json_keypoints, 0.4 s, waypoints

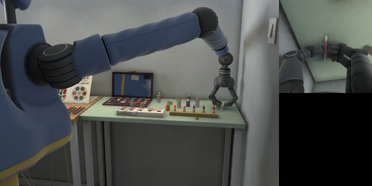R 907 -595 21, 1 1 -100, -11 99 1, 12, tips 0 -19 159, 15 17 160, -15 16 160. Base. Camera -599 -966 459, 83 51 -24, 52 -86 -1
{"arm": {"points": [905.9, -596.5, 141.3, 908.3, -611.6, 21.1, 904.8, -579.3, 21.4], "thumb": [0.0, -18.6, 158.7], "index": [15.2, 16.5, 159.7], "middle": [-15.2, 16.3, 160.0]}, "base": [0.0, 0.0, 0.000]}

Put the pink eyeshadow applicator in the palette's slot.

{"arm": {"points": [904.8, -596.1, 125.4, 907.4, -611.0, 5.3, 903.9, -578.8, 5.6], "thumb": [0.0, -18.7, 158.6], "index": [15.2, 16.8, 159.3], "middle": [-15.2, 16.7, 159.5]}}
